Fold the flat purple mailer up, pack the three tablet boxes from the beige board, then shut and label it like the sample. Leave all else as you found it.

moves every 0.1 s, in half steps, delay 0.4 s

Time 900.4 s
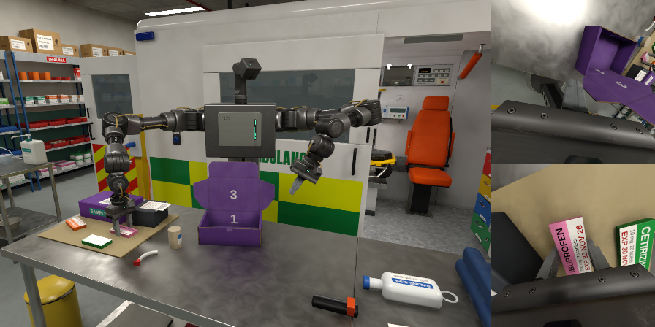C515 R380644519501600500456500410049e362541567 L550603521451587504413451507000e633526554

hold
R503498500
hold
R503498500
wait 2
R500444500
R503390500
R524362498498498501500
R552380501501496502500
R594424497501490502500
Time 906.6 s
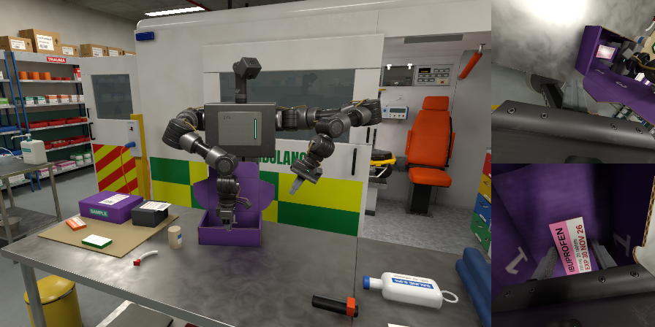C515 R487645514500600500493500400062e438544533 L550603521451587504413451507000e633526554

R498392501
R487360497
R466376497500502500500
R424416490500506500500
R385460484500510500500
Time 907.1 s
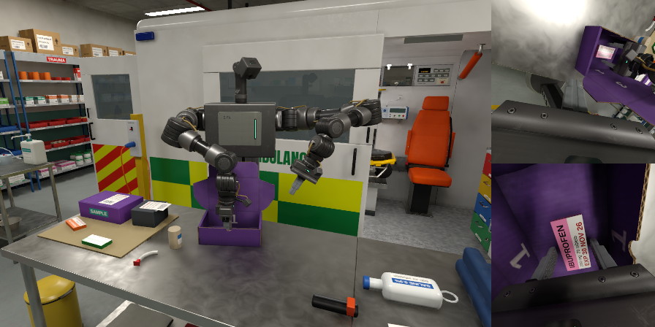C515 R487635513500600500493500400062e436538533 L550603521451587504413451507000e633526554

R360492482503512500500
R353500479502512499500e384488526 L496500498500500500500
R356500480500510500500
R360500482500510500500
R361500483501510502500
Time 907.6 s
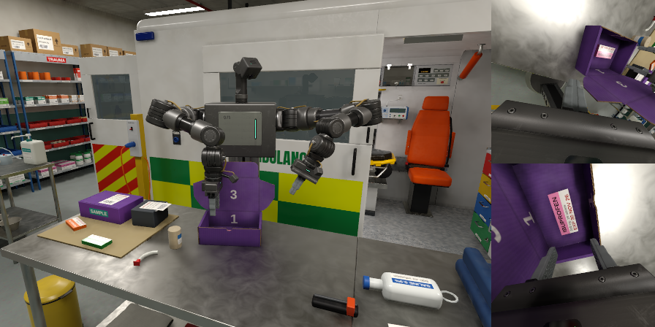C515 R471618511500600499488499401062e423525535 L550603521451587504413451507000e633526554

R360500482501512502503
R357500478500512500500 L500500500
R358500480500510500500
R357500481498510501500
R361500483498510501500
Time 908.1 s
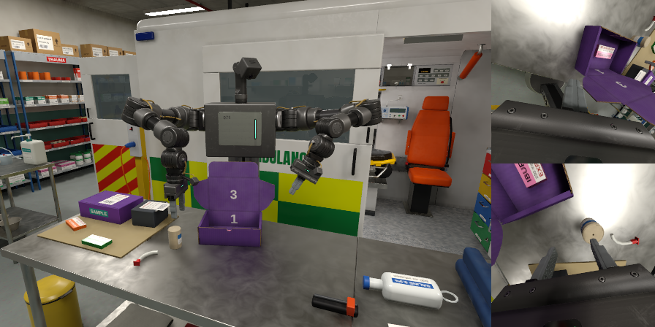C515 R433618506500600500478500402062e393524545 L550603521451587504413451507000e633526554

R360500482498512501500
R361500480500510500500
R358500480501510502500
R360506479501510502500
R379528483498510501500
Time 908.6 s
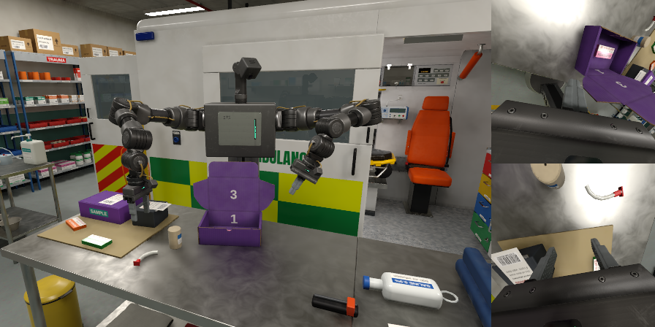C515 R399618502501600500470500405065e377525554 L550602521451587504413451507000e633526554

R403550487498508501500
R442546493
R478522495
hold
hold
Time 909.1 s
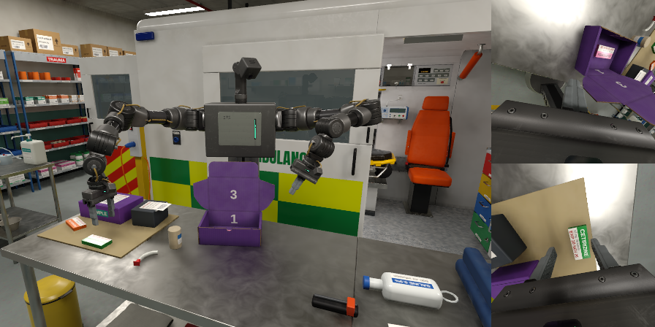C515 R368623497501600500462500408065e374531555 L550603521451587504413451507000e633526554

hold
hold
hold
R502502499
hold
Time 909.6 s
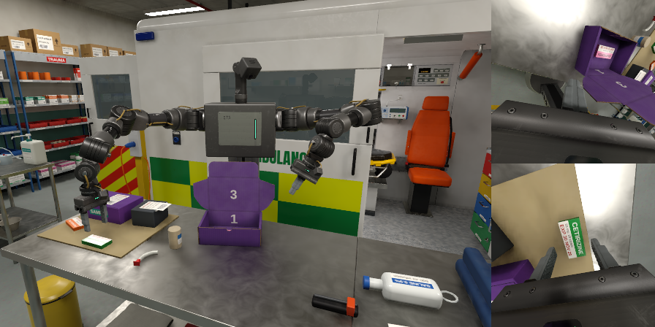C515 R365625497500600500462500408065e375533554 L550603521451587504413451507000e633526554

hold
hold
hold
R491532505
R484564508
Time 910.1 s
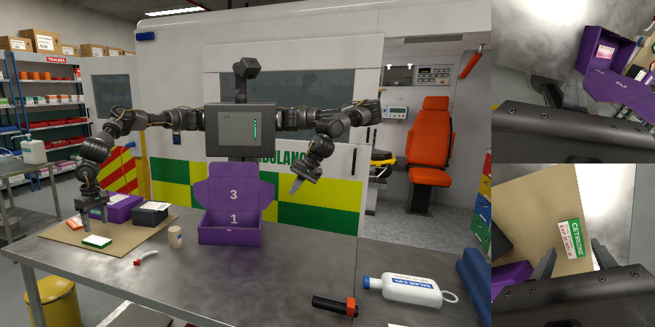C515 R366626497500600500462500408065e375533554 L550603521451587504413451507000e633526554

R482578510
R487566503
R496552501
R500538500500502500482
R501522502
R500510500
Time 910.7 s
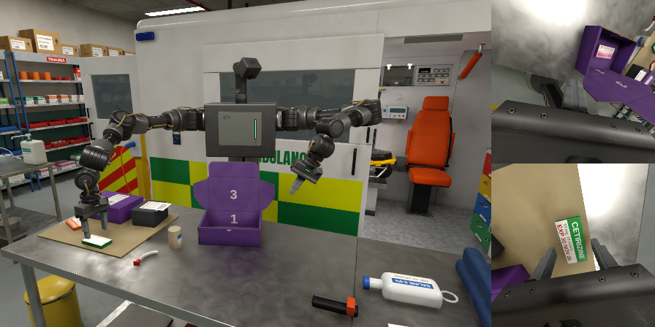C515 R363635498500600500462500408065e375539554 L550603521451587504413451507000e633526554

hold
hold
hold
hold
hold
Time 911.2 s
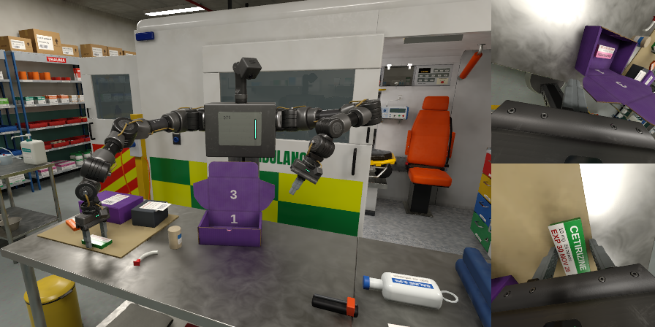C515 R363643498500600500461500408050e377546553 L550603521451587504413451507000e633526554

R500450500
R501398502
R516366500498498501500
R539378506500496500500
R580420512500494500500
R612464516502492499500
R632494518502490499500
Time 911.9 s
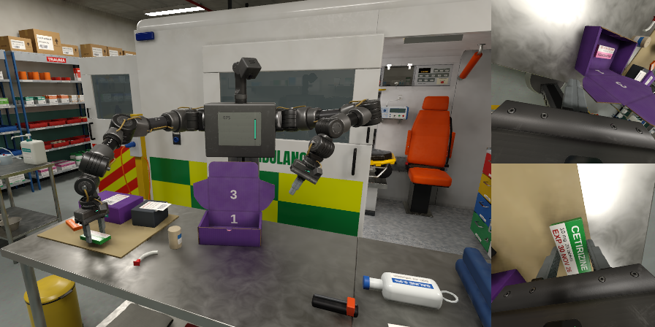C515 R363635498500600500461500408049e375539554 L550603520451587504413451507000e633526554

R636498517502490499500
R640500518500490500500
R642500520500490500500
R639500520500490500500
R640500518502490499500
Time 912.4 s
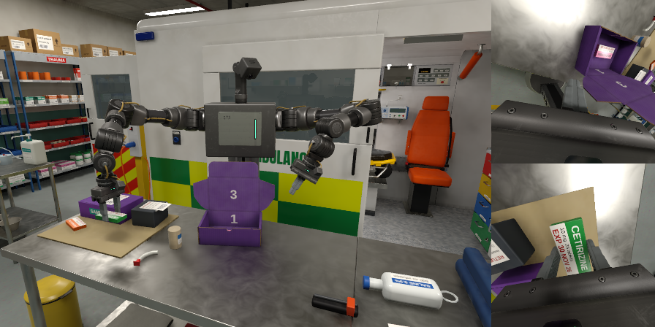C515 R386618501500600500466500406049e374526557 L550603521451587504413451507000e633526554

R638500518502490499500
R639500520502490499500
R639500520499490498500
R638498518499490498500
R638498518500488500500
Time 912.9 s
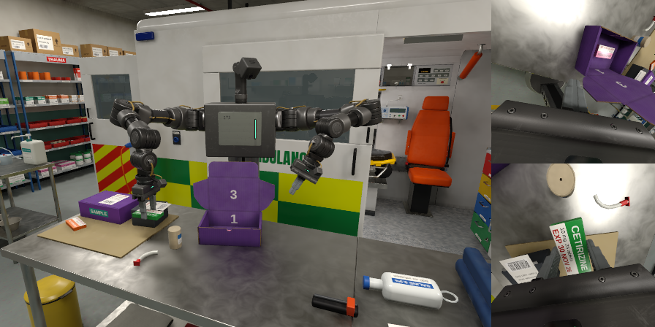C515 R416618505499600500474500404049e382526550 L550602521451587504413451507000e633526554

R638500518502490499500e606494464
R638500518502490499500e613482471
R636498520500490500500e614482478
R638498518500490500500e621492483
R629500517499490498500
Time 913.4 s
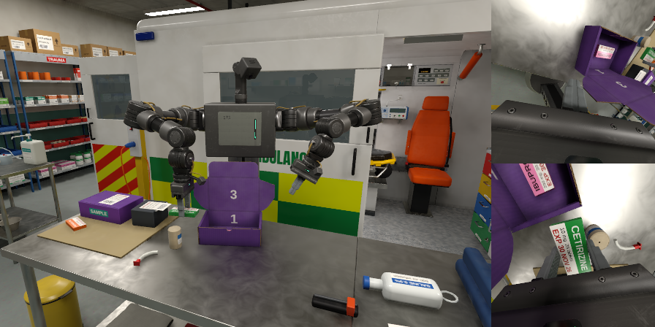C515 R449618510500600500482500402049e402526540 L550603521451587504413451507000e633526554

R587500511
R535500505
R500498500500500500500
hold
hold
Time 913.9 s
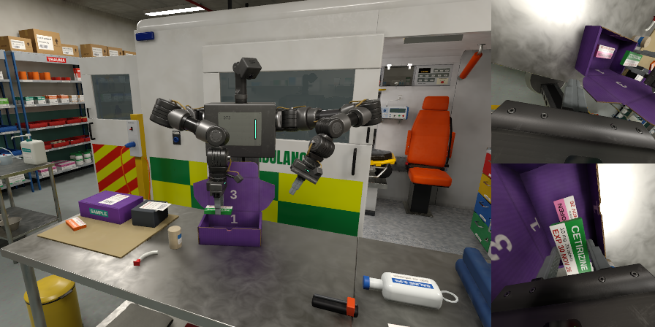C515 R485618514500600500491500400049e434525535 L550603521451587504413451507000e633526554

R498534501
R499568498
R497586500
R496578495
R497564497500498500500
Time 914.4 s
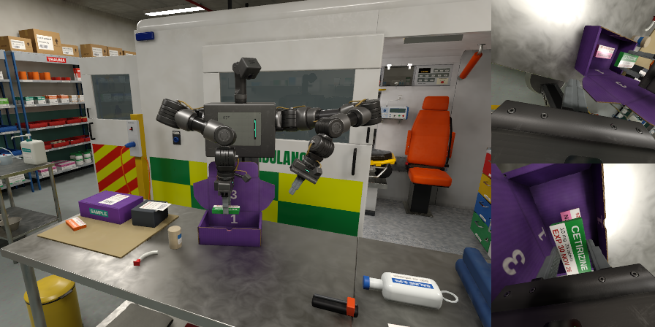C515 R486618515500600500492500400049e434524535 L550602521451587504413451507000e633526554

R499550498
R503536500
R500528500499500498513
R499518498
R499508498
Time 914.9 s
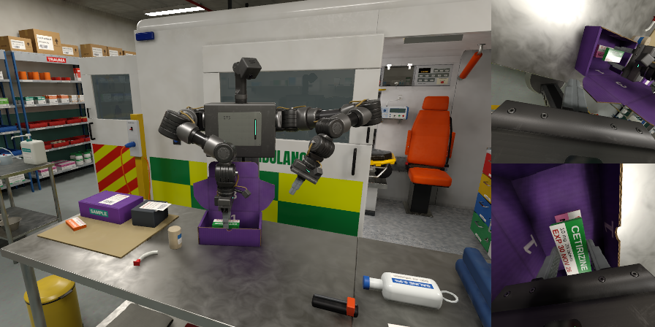C515 R486636514500600500492500400049e437538533 L550603521451587504413451507000e633526554

R500502500500500500500
hold
hold
hold
hold
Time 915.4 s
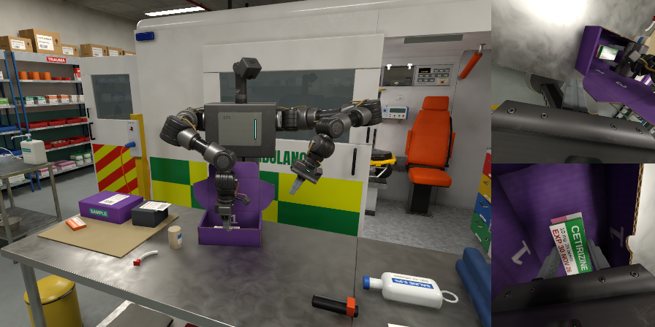C515 R486641514500600500493500400049e437541533 L550603521451587504413451507000e633526554

hold
hold
hold
R500448500
R496398501
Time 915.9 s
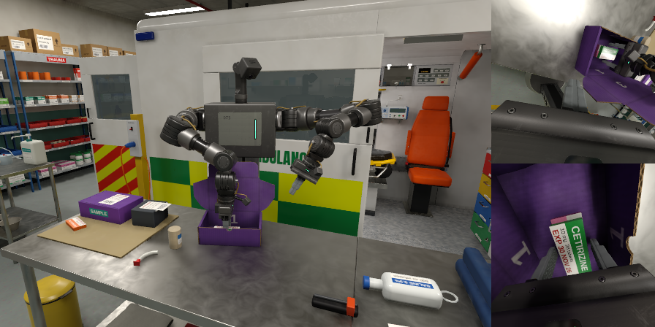C515 R486641514500600500493500400062e437541533 L550603521451587504413451507000e633526554

R473372499500502500500
R443394503500506500500
R403434503500510500500
R376474501500512500503
R359498503503514500500
R359502503503514500504e383490532
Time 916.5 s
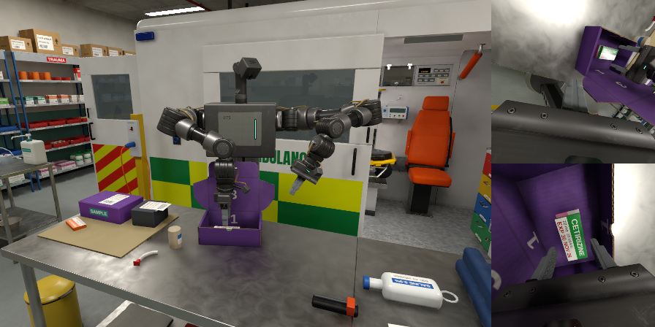C515 R484624514500600500492500400062e429527534 L550603521451587504413451507000e633526554

R359500503501516502500
R363500505500514500500
R363500510500514500500
R361500514500514500500
R361500517500514500500
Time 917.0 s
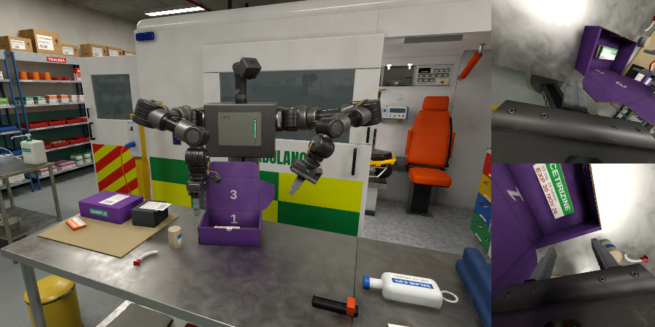C515 R453618514501600500481500402066e401523541 L550603521451587504413451507000e633526554

R360500520501514502500
R360500523501514502500e412500573
R363500523498514501500e424496574
R363500523498514501500e429500574
R365500522500514500500
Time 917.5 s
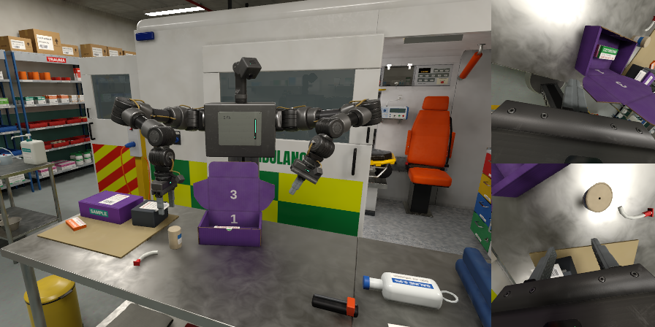C515 R420618517501600500469500405066e375524556 L550603521451587504413451507000e633526554

R362500521501516502500
R360500520501516502500
R362500521501514502500
R363498520500514500500
R365500522498514501500
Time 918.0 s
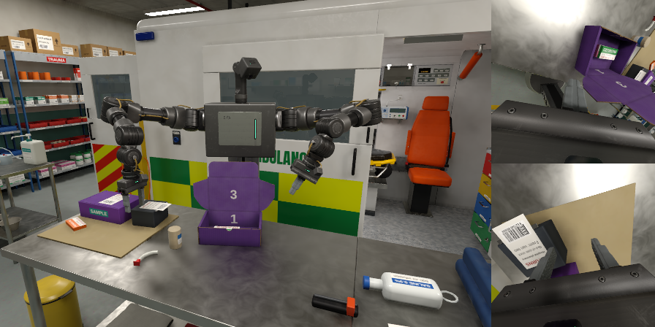C515 R390618522501600500460500409066e361524570 L550602521451587504413451507000e633526554

R362500521498514501500e481506534
R362500521500514503500e490504519
R365504519501514502500
R383528516500512500500
R407552513498510501500
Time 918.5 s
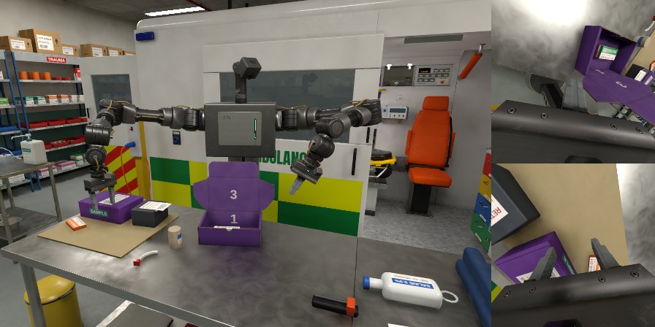C515 R353618528501600500448500415066e351528585 L550603521451587504413451507000e633526554

R445546509500506503500
R478520502
R499502498
hold
hold
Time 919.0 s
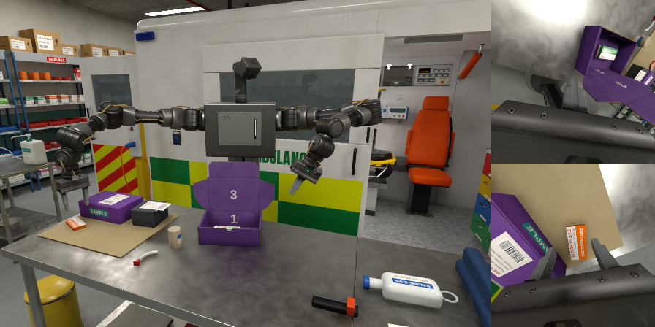C515 R325625532501600500439500421066e351533584 L550603521451587504413451507000e633526554

hold
R491532508500506500500e495536504
R483562517500512500500e495552504
R481578521502514499500
R488568510
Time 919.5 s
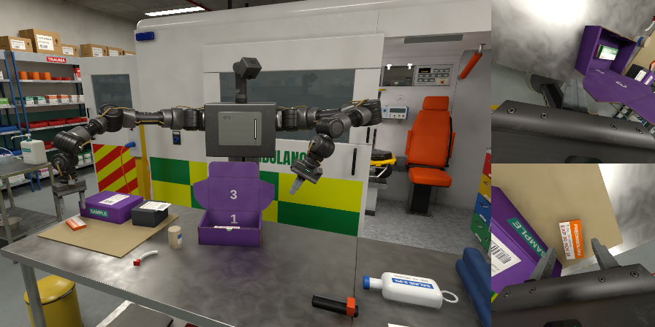C515 R324626532500600500439500421066e351534583 L550603521451587504413451507000e633526554

R495552504500504500500
R501538502498502501481
R500522500
R500512500
hold
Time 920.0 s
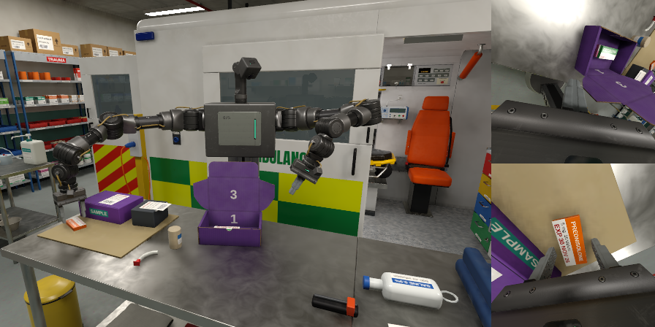C515 R320640535501600501433501425066e352544582 L550602521451587504413451507000e633526554

hold
hold
hold
hold
R500450500
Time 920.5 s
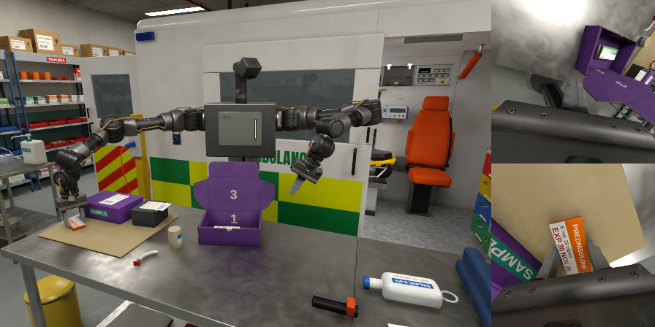C515 R321643535500600500433500426049e352546582 L550602521451587504413451507000e633526554

R502400499
R516368497500498500500
R541380497500494500500
R582418489500490500500
R615462482502486499500
R633492478502484499500
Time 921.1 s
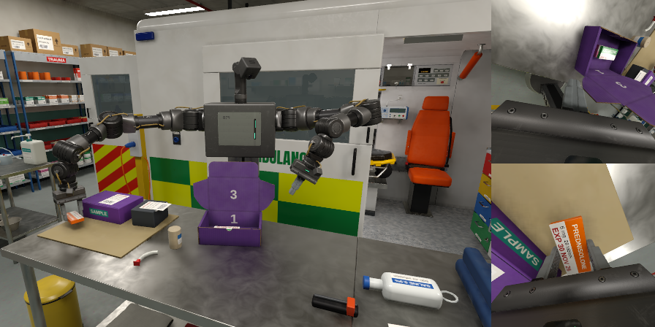C515 R321629535500600500433500426049e350538585 L550603521451587504413451507000e633526554

R637498477502484499500
R641500476500484500500e514492473
R643498478500484500500e522490458
R644498479502484499500e527486451
R641500479500486497500
